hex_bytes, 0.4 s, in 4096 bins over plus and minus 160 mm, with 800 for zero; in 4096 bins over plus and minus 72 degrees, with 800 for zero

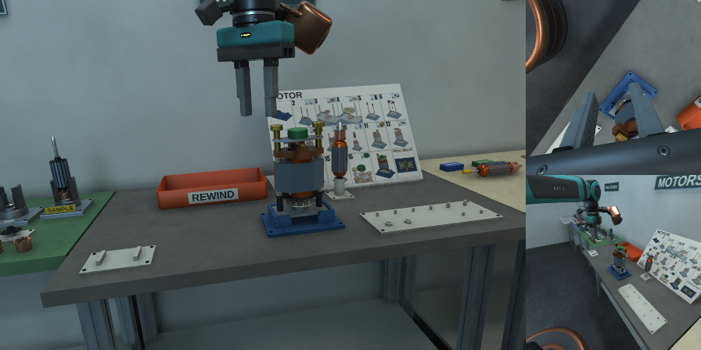R -10 50 552, -1 100 0, -86 -1 51, 35. Base. Camera 313, -2 28 96, 100 6 0

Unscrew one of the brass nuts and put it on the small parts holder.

3847AD8728008009B8AF0800800800
